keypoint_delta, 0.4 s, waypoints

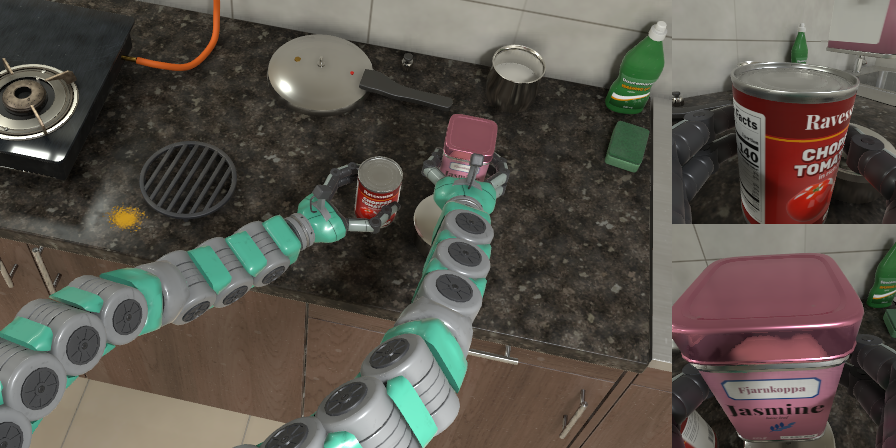R 266 1077 874, 19 34 92, 98 0 -20, 67, tips 0 -48 145, 12 37 146, -12 37 146. L 124 1186 892, 80 5 60, 60 0 -80, 68, tips 0 47 145, 12 -38 147, -12 -38 147. Camera 2218, 4 82 57, 100 -5 0

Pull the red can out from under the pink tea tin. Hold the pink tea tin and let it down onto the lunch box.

R500499500515500497486500502t500532494i500474493m500474493 L409499514483501531491501499t500469494i500526494m500526494
